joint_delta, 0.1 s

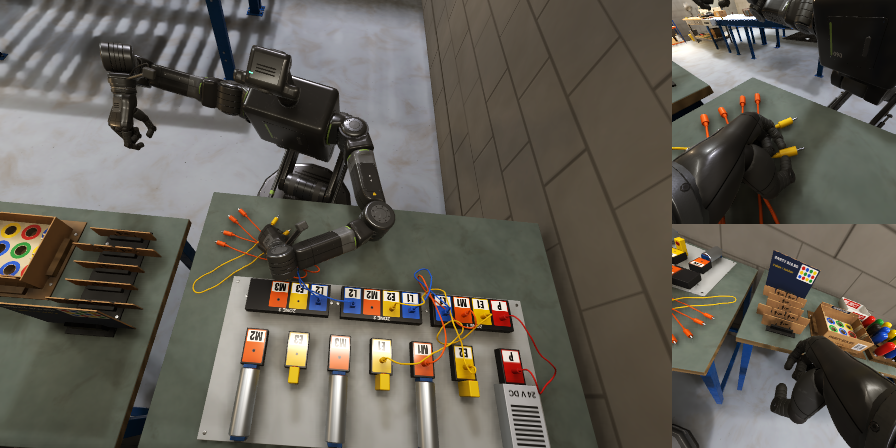R joints 142 83 -73 120 105 -93 47, 421 -321 985, 0 26 -97, 100 0 0, 12, tips 18 27 106, 17 66 108, 7 43 74, -10 40 66, -21 39 59. L joints 107 33 -78 77 133 -103 -44, 487 129 818, -48 15 -86, 30 95 0, 2, tips 18 -33 106, 19 -57 108, 7 -43 74, -10 -40 66, -21 -39 60. Torso joints 85. Base. Camera 878 362 1742, -47 -9 -88, -33 94 8

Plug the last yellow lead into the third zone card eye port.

R500500500500500500500501t500500500i500500500m500500500r500500500l500500499 L500500500500500499500498t503477486i505522484m500500498r500500498l501500497 B500500500
